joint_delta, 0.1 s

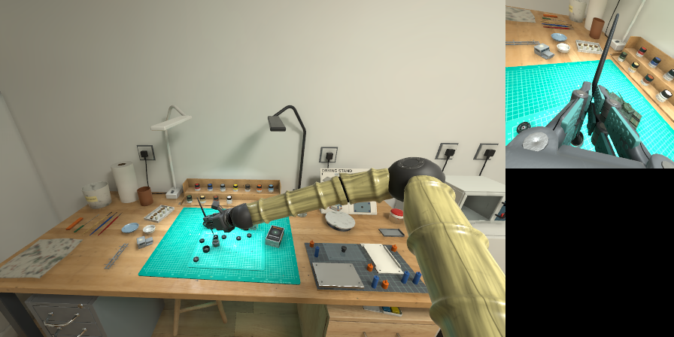R joints 109 32 58 108 -150 -25 82, 849 53 121, 64 57 -51, 67 -74 1, 7. Torso joints 520. Base. Camera 142 -16 646, 91 -15 -38, -16 -99 0

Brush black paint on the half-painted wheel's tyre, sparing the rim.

R495500502499496498500493 B500500500
